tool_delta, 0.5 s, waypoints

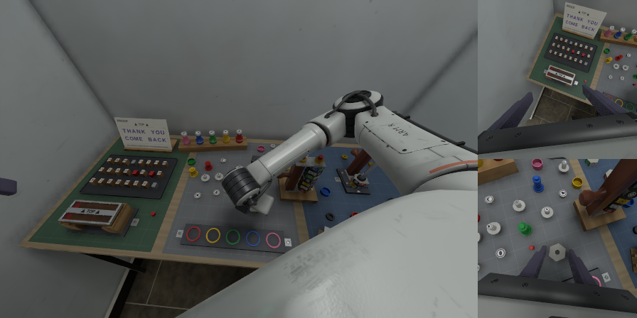R 53 518 260, 19 93 32, 86 0 -51, 56. L -442 222 110, -16 93 34, 91 0 42, 128. Base. Head -25 48. Camera 1360, 0 74 67, 100 0 0

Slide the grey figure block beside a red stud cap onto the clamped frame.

R490503522500500501500 L500500501500500501500 B500500500 E500500
